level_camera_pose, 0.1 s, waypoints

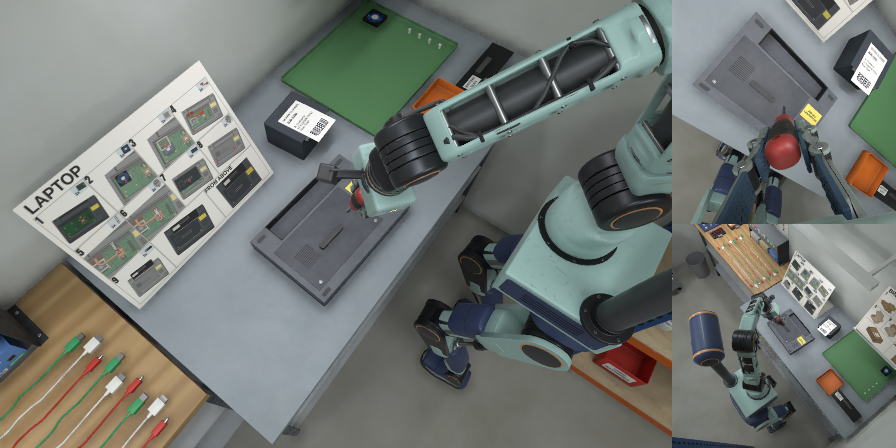R 49 664 383, -13 94 33, -26 -35 90, 31. Base. Camera 884, 0 89 45, 100 0 0
R512666346487594533474465590031 B500500500

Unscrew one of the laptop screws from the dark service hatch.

R515665349490596526513475596000 B500499500
